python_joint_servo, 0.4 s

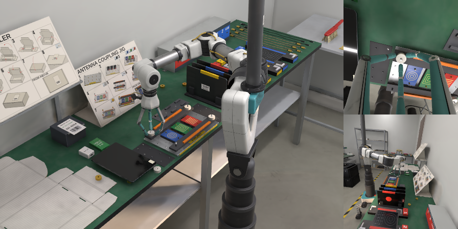R joints 85 47 -92 106 -98 85 0, 473 -147 42, 0 0 -100, -51 -86 0, 34, tips 0 -23 199, 20 12 199, -21 12 199. Torso joints 337. Base. Camera -357 1533 1368, 33 -77 -55, -92 -39 0
arm.servo_j([1.476, 0.822, -1.598, 1.844, -1.708, 1.476, -0.005])
arm.gripper.move(0.034)
arm.move_thumb(0.000, -0.023, 0.199)
arm.move_index(0.020, 0.012, 0.199)
arm.move_middle(-0.021, 0.012, 0.199)
torso.move(0.337)
base.move(0.000, 0.000, 0.000)

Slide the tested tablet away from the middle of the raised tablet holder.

arm.servo_j([1.512, 0.730, -1.596, 1.894, -1.684, 1.509, -0.155])
arm.gripper.move(0.035)
arm.move_thumb(0.000, -0.024, 0.199)
arm.move_index(0.021, 0.013, 0.199)
arm.move_middle(-0.021, 0.012, 0.200)
